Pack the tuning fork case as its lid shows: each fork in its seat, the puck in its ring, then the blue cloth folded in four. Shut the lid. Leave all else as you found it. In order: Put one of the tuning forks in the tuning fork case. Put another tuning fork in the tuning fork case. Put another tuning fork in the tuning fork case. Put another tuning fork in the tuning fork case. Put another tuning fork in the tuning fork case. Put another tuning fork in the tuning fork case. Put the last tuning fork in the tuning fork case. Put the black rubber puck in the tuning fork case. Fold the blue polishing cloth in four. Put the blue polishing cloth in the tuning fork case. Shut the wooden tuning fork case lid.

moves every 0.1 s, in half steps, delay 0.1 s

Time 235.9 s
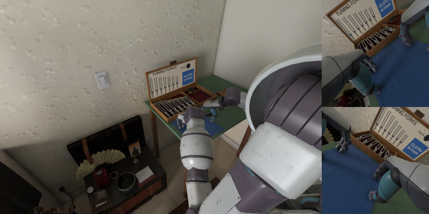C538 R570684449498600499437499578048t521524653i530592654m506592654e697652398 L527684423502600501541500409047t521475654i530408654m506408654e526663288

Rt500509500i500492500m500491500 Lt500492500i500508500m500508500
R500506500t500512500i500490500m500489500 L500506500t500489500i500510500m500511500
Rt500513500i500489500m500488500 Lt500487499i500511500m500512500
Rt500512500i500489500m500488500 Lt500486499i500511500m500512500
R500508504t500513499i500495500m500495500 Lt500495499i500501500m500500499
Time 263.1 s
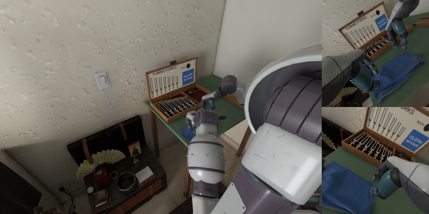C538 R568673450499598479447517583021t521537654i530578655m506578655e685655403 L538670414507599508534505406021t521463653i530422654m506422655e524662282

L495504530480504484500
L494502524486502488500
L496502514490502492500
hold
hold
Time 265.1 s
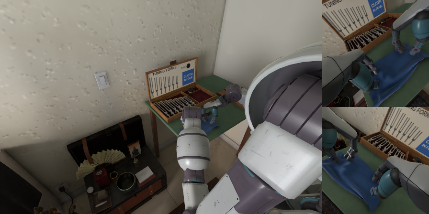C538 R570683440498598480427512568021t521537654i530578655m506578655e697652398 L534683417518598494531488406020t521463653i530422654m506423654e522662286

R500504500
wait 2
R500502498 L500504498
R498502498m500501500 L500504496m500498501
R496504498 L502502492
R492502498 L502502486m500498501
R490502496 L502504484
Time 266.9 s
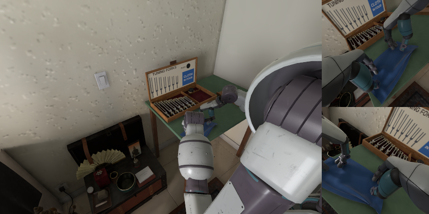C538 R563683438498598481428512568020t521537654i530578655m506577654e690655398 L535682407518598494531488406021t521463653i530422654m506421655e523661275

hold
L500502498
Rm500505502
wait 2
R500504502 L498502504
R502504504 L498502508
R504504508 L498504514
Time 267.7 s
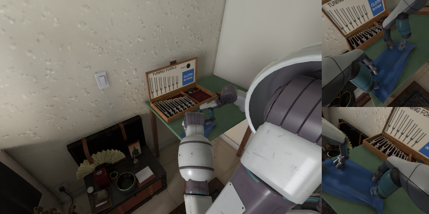C538 R563683438498598481427512568021t521537654i530578655m506578654e690655398 L535683406518598494531488406020t521463653i530422654m506423654e523661276

R506504512 L496502520m500498501
R508504514 L494502524
R508506514m500504502 L496504526m500496502
R510506514 L496504528
R510504514 L496504528m500495502
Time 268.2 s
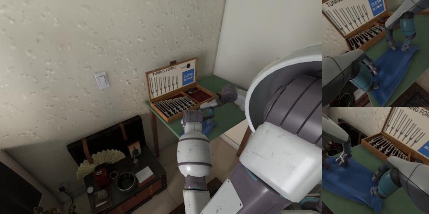C538 R564683441498598481427512568021t521537654i530578655m506578654e692654400 L534683411518598493531488406019t521463653i530422654m506425653e522662282

R510506514 L495504530m500494502
R510506514m499504502 L495504530m500493502
R512506514 L497504530m499492503
R512506514 L498506528
R510506512 L498504528m499492503
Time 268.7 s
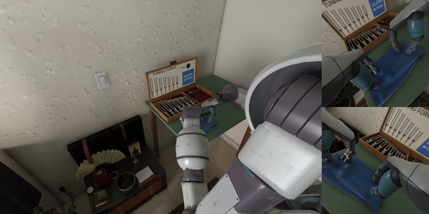C538 R567683444498598481427511568021t521537654i530578655m506579655e694652401 L533683419518598493531488406019t521462653i530422654m506424653e522662289

R510508512m499503502 L496504528m500491504
R510506512 L496506526
R508506512 L498506524m500491504
R506506510 L500506520
R506506508 L500506516m500490504
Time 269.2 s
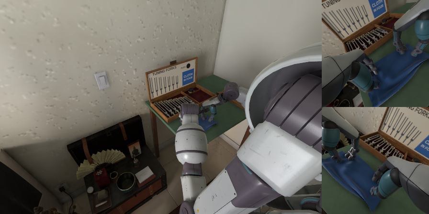C538 R569683446498598481427511568020t521537654i530578655m506578655e695651401 L533683425518598494531488406020t521462653i530422654m506423654e522663296

hold
hold
Lm499490504
Rm500504501 Lm499489504
R502504502 L498502504
R502488502 L498484502m500489505
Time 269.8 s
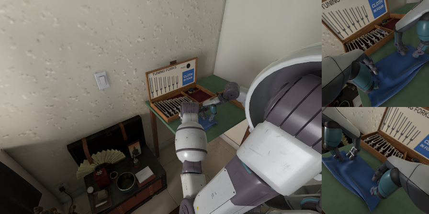C538 R569683446498598481427511568021t521537654i530578655m506578655e696651402 L533683426518598494531488406020t521462653i530422654m506423654e522663297

R500468502500498500500 L498464502500502500500
R498462498502492500500m500501500 L496462502502510500500m500497501
R496470492506488500500m500497499 L492474500502516502500m500506497
R496482490506484500500 L490486496500518502500m500508496
R496488490506484500500 L490490498500518502500m500507497
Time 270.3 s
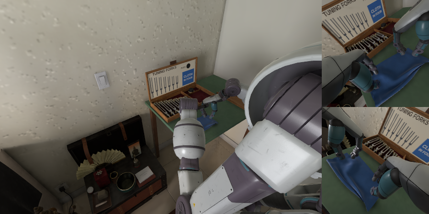C538 R569676446499599484423510563022t521537654i530578655m506580655e696649406 L532676427516598493524489403023t521463653i530422654m506416657e517661299

R496492490508482500500 L490494500502520502500
R494496490508482500500 L490498498502522502500
R494496490508480500500 L490498498502524502500m500501500
R494498488508478500500 L488500498502526502500
R494498486510476500500 L484502498502530502500
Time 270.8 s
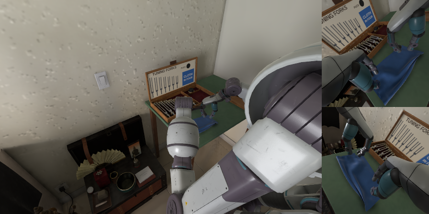C538 R568674443502600491413506550021t521537654i530578655m506579655e698646410 L529674426512599492504491400021t521463653i530422654m506421655e508657298

R494500482512474500500 L482502496502534502500
R492498482512472500500 L480500496502536504500
R492498482512470500500 L482500496502538504500
R492498484512468500500 L482502498502538502500
R492500482512468500500 L484502498502536502500
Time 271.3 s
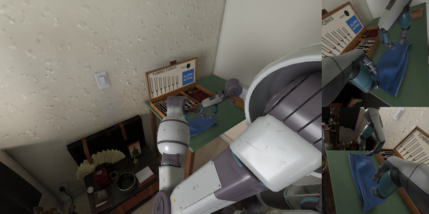C538 R566674439503600503404502526021t521537654i530578655m506579655e699642415 L524674425505599491472493404020t521463653i530422654m506422655e496650299

R492498482512470500500 L482500498502536504500
R492498480512470500500 L482500496502536504500
R490500480512470500500 L482500496502536502500
R488500480512470500500 L484502496502536502500
R486500480512470500500 L482500496502534504500
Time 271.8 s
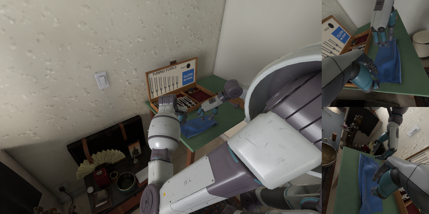C538 R563673435501599516400501498021t521537654i530578655m506579655e699639420 L519674425499600493442493419020t521463653i530422654m506422655e487644301

R484500478512470500500 L486502496502532504500
R480500476514468500500 L486502498500526502500
R474500472514468500500 L488502498500522502500
R459502467512470500500 L490502498500518502500
R445504461510470500500 L492506498500518502500
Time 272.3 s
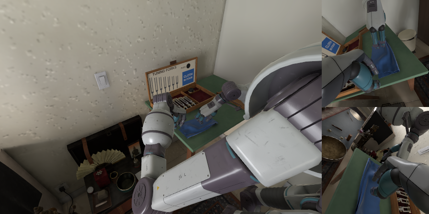C538 R557673429495596529405504470021t521537654i530578655m506579655e693639425 L515675424494600495423492436020t521463653i530422654m506422655e483640304

R433504455510472500500 L492508498502516500500
R427504453510474500500 L492512498502514502500
R433512459508480500500 L494522498500510502500
R445518471506486500500 L498526500500506500500
R462520485 L502518500
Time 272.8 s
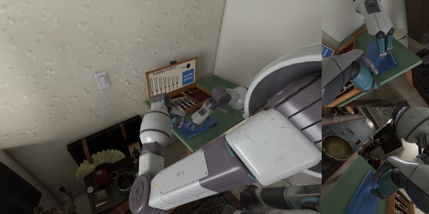C538 R539675418488593535414508450021t521537654i530578655m506579655e675645427 L513678424492600497416491446020t521463653i530422654m506422655e482639305

R476516494
R488510498 L500500500
hold
hold
hold
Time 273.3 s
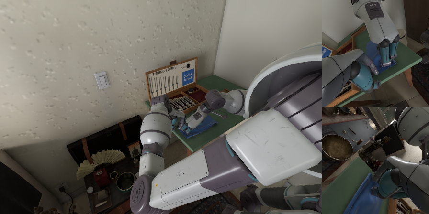C538 R535678417488593536415508449021t521537654i530578655m506579655e671646426 L513680424492600497416492447020t521463653i530422654m506422655e482640305

R496506502 L500504504
R492512506 L498510508
R492516506 L498512508
R496514504 L498512506
R498512500 L500510504
R498510500 L500508500
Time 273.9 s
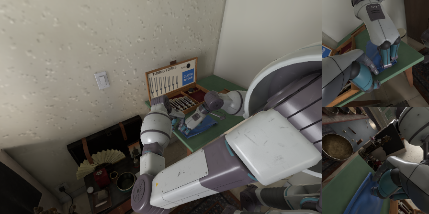C538 R534681418488593536415508449021t521537654i530578655m506579655e671646425 L513683425492600497416492447020t521463653i530422654m506422655e483640306

hold
hold
L500504500
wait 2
L498506500
Li500498501
L498508498
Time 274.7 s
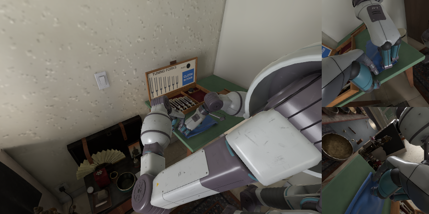C538 R533682418488593536415508449021t521537654i530578655m506579655e671647425 L513683426493600498416492447020t521463653i530423654m506422655e483640306

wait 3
R500502502 Li500497501
hold
R500502502
R500504500
R502504496 Li501496501
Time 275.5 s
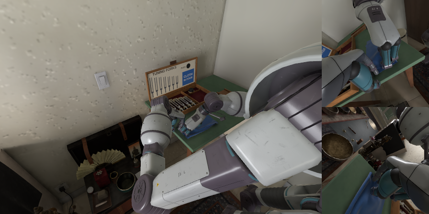C538 R533683418488593536415508449021t521537654i530578655m506579655e671647425 L513683425493600498416493447020t521463653i530423654m506422655e483640306

R504504490
R508504486
R510506484i500501500
R510508482 Li500496501
R510508480
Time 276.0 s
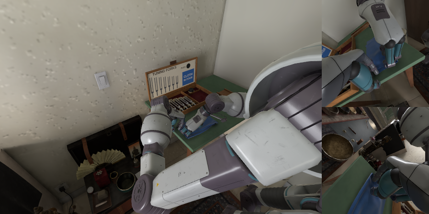C538 R535683415487593536415508449020t521537654i530577654m506579655e673647423 L513683426493600498416493447020t521463653i530422654m506422655e483640306

R512508480
R512508482i500503501
R512510482i501504502
R510510486 Li500495501
R506510492i501505502
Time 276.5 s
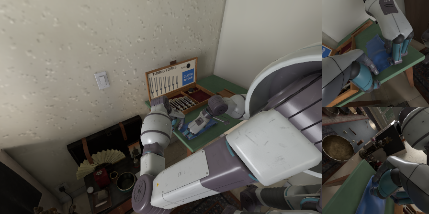C538 R537683411487592536414508449020t521537654i529576654m506579655e675648421 L513683425493600498416493447020t521463653i530422654m506422655e483640306

Ri502506501
hold
Ri502507501 Li501495502
R504510494
R506510490i502507502
R506510486
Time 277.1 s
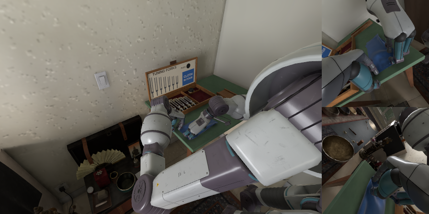C538 R538683410487592536414507449020t521537654i530577654m506579655e675648421 L513683425493600498416493447020t521463653i530422655m506422655e483640306

R508510486i502507502
R506498486
R504476490
R506454502500502500500i501505502 L500504500i500494501
R516444516498508500500i499499500 L500494500
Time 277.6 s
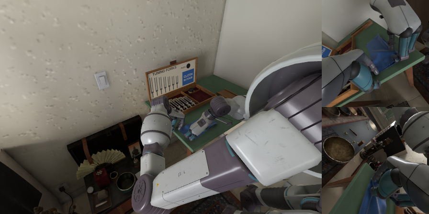C538 R539680408487593536414508449023t521537654i531583656m506579655e675648421 L513683425493600498416493447020t521463653i530422655m506422655e483641306

R533454529496516500500i499496499 L500480500
R549474545494526502500i499495499 L500464500i500499500
R563490555492532504500i499496499 L506458500i500504499
R571494559490536504500 L512462500i500505499
R571496561490538504500 L520470502
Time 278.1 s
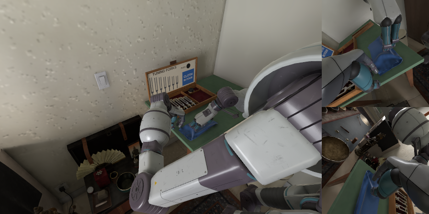C538 R551671418492594533406503467021t521537654i530579655m506579655e690643420 L514675425492600498416492447022t521462653i530419655m506422655e481639307

R571496561492538504500 L530480503500500498500
R571496561492536504500 L542492503
R571494563492536502500 L552500503500502496500
R571496563492536502500 L560504505
R571496563492536504500 L562506505502500496500
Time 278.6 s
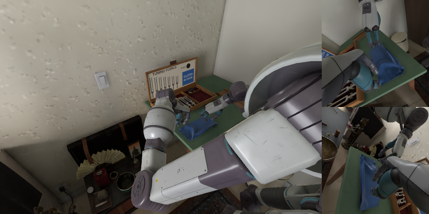C538 R570669434499597526400498501021t521537654i530578655m506579655e710635416 L524672426494600498415494447020t521462653i530422655m506422655e484641310

R571496563492538504500 L564506505
R571494561492538502500 L564506505502500496500
R571496561492536502500 L562506505
R571496563492536504500 L560508503500500496500
R573496563492538504500e546472473 L556504503
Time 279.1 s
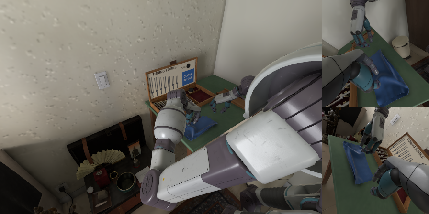C538 R589668451502599517406496535021t521537654i530578655m506579655e726625411 L541673428497600499415496447020t521462653i530422655m506422655e491646314

R573496563492538502500e540476473 L548504503502500498500
R573494561492536502500e536476475 L542504503502500498500
R571494561492536502500e532478477 L534504503
R571496561492536502500 L526504502500500498500
R571496563492536502500 L520502502
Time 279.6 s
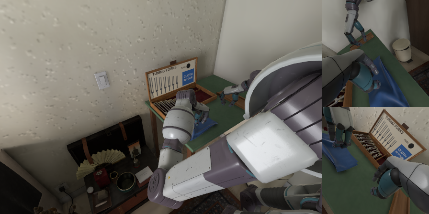C538 R609666467502600507424497564021t521537654i530578655m506579655e736618404 L552674429498600499415498447020t521462653i530422655m506422655e496649316

R567496559494534502500 L514502500
R559496551494530502500
R547496539496524500500 L502500500
R532498527496518500500
R520500516498510500500
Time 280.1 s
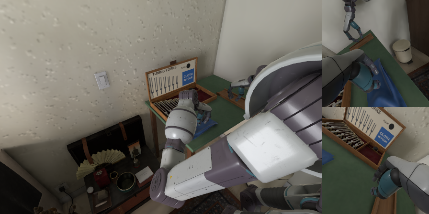C538 R624665480501600501444500583021t521537654i530578655m506579655e739617400 L555674429499600499415499447020t521462653i530422655m506422655e497649316

R508500508
hold
hold
hold
L502504496t500504500i500496500m500496500
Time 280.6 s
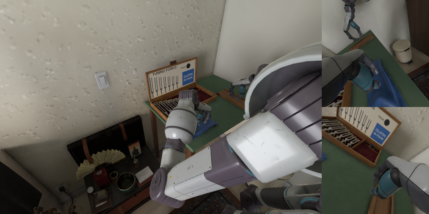C538 R626665481501600500446500584021t521537654i530578655m506579655e739617400 L555674429499600499415499447020t521462653i530422655m506422655e497649316

L504510492t500507500i500493500m500493500
L508514488t500510500i500490500m500490500
L510514486502498498500t500511500i500489500m500489500e512512480
L510516486t500511500i500490500m500490500
L510520486500498500500i500493500m500493500
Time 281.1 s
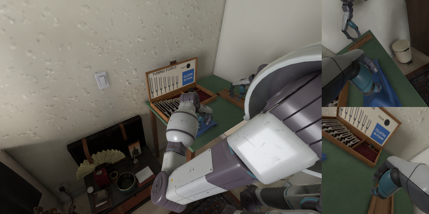C538 R626665481501600500446500584021t521537654i530578655m506579655e739617400 L557678426500600500416500446047t521475653i530408655m506408655e499651312

L506520490500498500500t500504500
L504520492
L502518496
L502516498
L500512500
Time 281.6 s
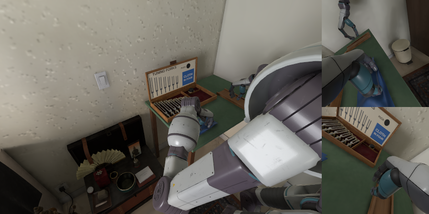C538 R626665481501600500446500584021t521537654i530578655m506579655e739617400 L558682424500600500416500445054t521479653i530405655m505405655e500652309

L500508500
L500504500
L500504500
hold
hold
Li499499500
L500504500
Lm501499500
L500506500
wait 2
